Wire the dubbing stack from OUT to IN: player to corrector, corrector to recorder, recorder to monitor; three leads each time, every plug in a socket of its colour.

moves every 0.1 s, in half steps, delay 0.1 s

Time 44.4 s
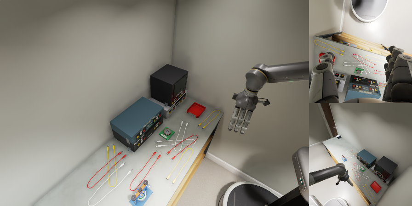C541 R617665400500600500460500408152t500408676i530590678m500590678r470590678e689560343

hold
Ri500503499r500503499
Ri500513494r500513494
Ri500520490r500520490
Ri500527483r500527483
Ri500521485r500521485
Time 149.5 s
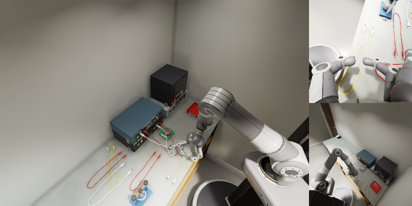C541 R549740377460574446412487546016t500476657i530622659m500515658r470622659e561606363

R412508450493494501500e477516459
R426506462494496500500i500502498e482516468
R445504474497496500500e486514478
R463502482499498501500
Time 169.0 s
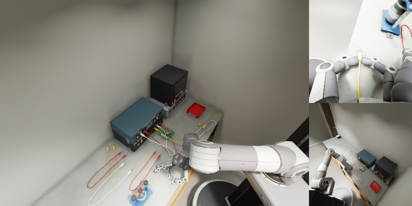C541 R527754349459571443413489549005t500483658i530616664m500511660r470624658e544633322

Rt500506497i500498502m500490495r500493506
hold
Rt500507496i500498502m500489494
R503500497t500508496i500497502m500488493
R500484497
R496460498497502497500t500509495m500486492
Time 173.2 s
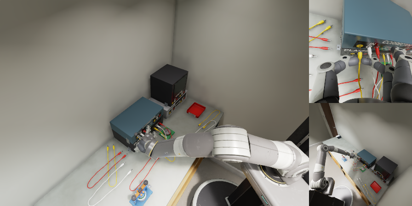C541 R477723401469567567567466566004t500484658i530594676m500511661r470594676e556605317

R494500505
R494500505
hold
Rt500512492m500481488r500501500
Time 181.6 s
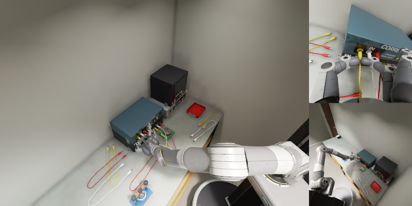C541 R476723403447545572564466568000t500486657i530612667m500510660r470604671e553614308

R470502529i500495503m500471481r500498501
R473504527t500517490i500494504m500470480
Ri500493504m500469480r500498501
R476504527
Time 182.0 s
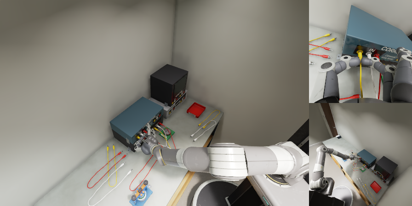C541 R475722404447545572564466568001t500487656i530606671m500511659r470602672e553615308

Rt500518490m500468479r500498502
R476504527i500497501m500467479r500498502
hold
Rt500519489i500497501m500466477r500498501
R482504522t500510495i500500501m500481490r500499500
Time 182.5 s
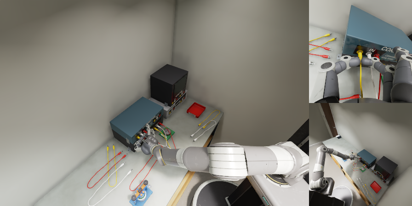C541 R475722404447545572564466568001t500487656i530599674m500511659r470600674e553615308

R495506512t500500501i500502499m500499500r500501499
R501508507t500498500m500501500r500502499
R500508506t500497500m500503500
R498506504t500496500m500504501
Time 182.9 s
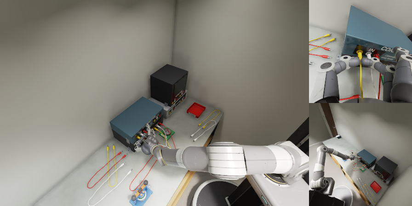C541 R475723404447544572565466568002t500486655i530601673m500511658r470601674e553614308

Rt500492502i500507496m500509501r500507496
R502490493500498500500t500490503i500513492m500508501r500515491
R507466475497494500500t500492503i500515490m500505501r500516489
R511444458493484498500t500497502i500513491r500513491
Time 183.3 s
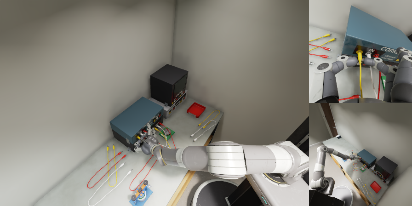C541 R476720402446545571563466570019t500478657i530612666m500520660r470615665e555610308

R508432452490474495500i500510493r500508493
R504426453489468491500i500507495r500510492
R495426440485464486500i500505496
R487432423480462480500r500505496
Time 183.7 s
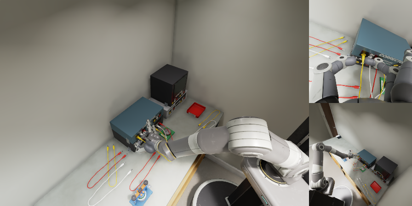C541 R476706392436552556547469582020t500477658i530622659m500520660r470622660e565594314

R479460417479476476500
R474496416480492475500i500501499
R466522410480502475500
R465536416480512475500r500502498
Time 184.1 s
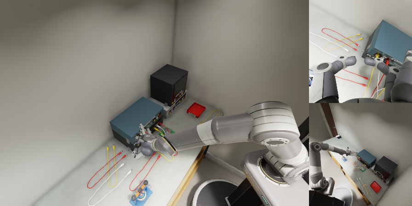C541 R471702371441572537530477592020t500477658i530624657m500520660r470623659e575584311

R465546421483518475500r500502498e461580396
R464560420483522472500e455588428
R466578423481524469500e444598456
R469592423476522467500r500503497
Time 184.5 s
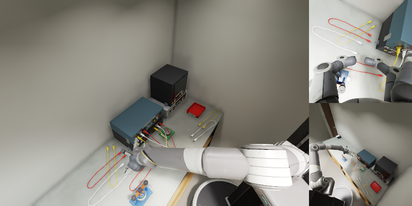C541 R464713355461585534539482590020t500477658i530625657m500520660r470623659e568598296

R473602430472520466500
R479602444472518466500
R485592462476514470500
R490574474480508478500
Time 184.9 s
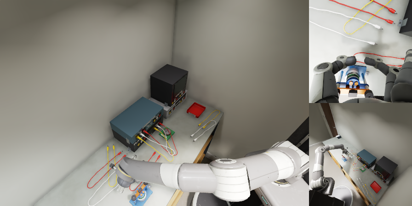C541 R459737340491598520549487586020t500477658i530625657m500520660r470623659e551627300

R495552483484504485500
R498530491489502491500
R500512497
hold
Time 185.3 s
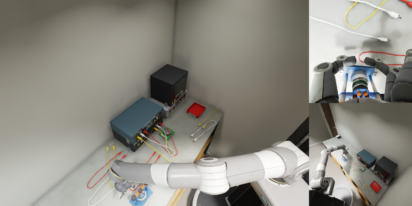C541 R459745338500599513550489586020t500477658i530625657m500520660r470622659e546636306

hold
R500498503
hold
hold
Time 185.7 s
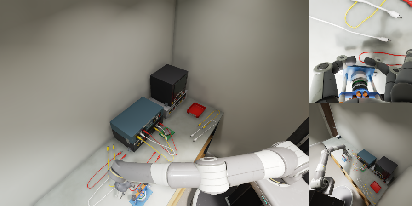C541 R459745338499599512550490586020t500477658i530625657m500520660r470622659e546635306

R499500501
hold
hold
hold
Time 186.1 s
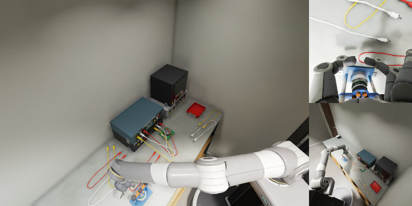C541 R459745338499599512550490586020t500477658i530625657m500520660r470622659e546636307

R500514500496502496500
R501530499491502490500
R506542500491502490500
R510538499493500493500
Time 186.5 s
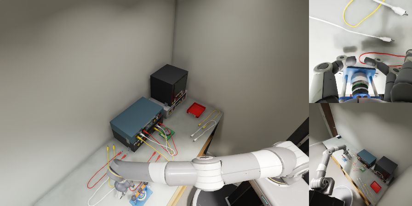C541 R459751338505600508551491586020t500477658i530625657m500520660r470622659e544642311

R513528494496500496500
R510520494
R504512496
hold
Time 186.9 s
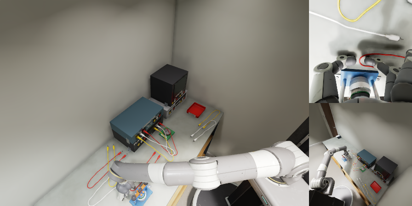C541 R461755337507600506551491586020t500477658i530625657m500520660r470622659e544645312

hold
hold
R500500500499500499500
hold
hold
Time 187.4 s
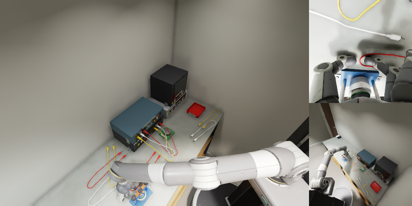C541 R461755337508600505551491586020t500477658i530625657m500520660r470622659e543645312

R501502501
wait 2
R500502500
R500502503
hold
Rt500505500m500495500r500502498
hold
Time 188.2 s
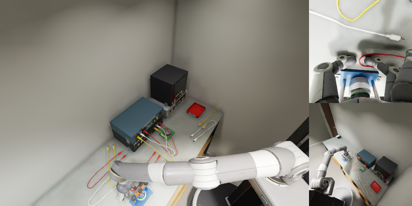C541 R461755337508600505551492586019t500477658i530625657m500520660r470622659e543645313

Rm500495500
Rt500503500m500495500
Rt500503500m500495500
Rt500503500m500495500
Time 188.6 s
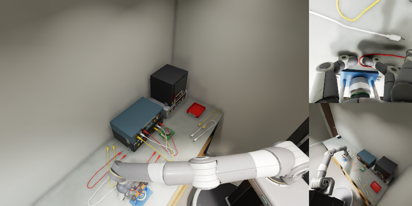C541 R461756337508600505551492586009t500482657i530625657m500514660r470621660e543645313

R500500497t500504500m500495500
Rt500504500m500495500
Rt500504500m500495500
Rt500504500m500495500
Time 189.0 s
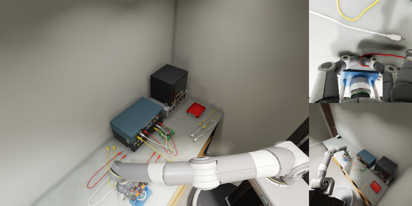C541 R461756337508600505551491586000t500486658i530625657m500508660r470621660e543645312

Rt500504500m500495499
Rt500505500
R500502500t500504497i500499501m500492495
Rt500512491i500494505m500479485r500499500
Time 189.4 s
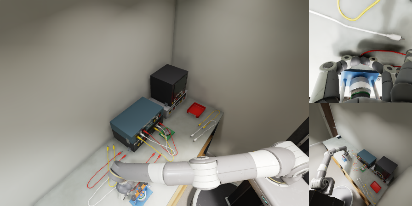C541 R461755337508600505551491586000t500488659i530625657m500507662r470621660e543645312

Rt500519485i500493506m500468473r500496503
Rt500522483i500492506m500465469r500493505
Ri500492506m500465470r500495504
Ri500492506r500497502
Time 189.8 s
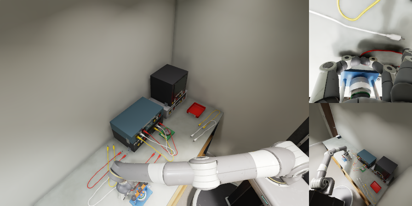C541 R461755337508600505551491586000t500489658i530615664m500507661r470610669e543645312

Ri500492505r500499501
Ri500492505r500498501
Ri500492505r500497502
Ri500492505r500497502
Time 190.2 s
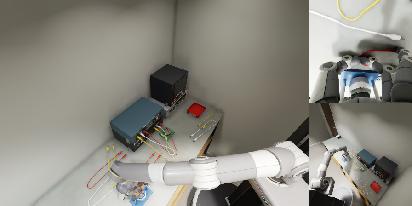C541 R461755337508600505551491586000t500489658i530607670m500507661r470609669e543645312

R500500500i500492505r500496503
Rt500522483i500493504m500465469r500497502
R499500499r500499501
Ri500496502
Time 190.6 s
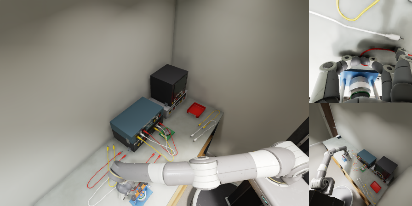C541 R461755337508600506551491586000t500489658i530603673m500507661r470607671e543645312

Ri500496502
Ri500496502
R500500500r500501499
R500498500i500495502
R491496490500500500500
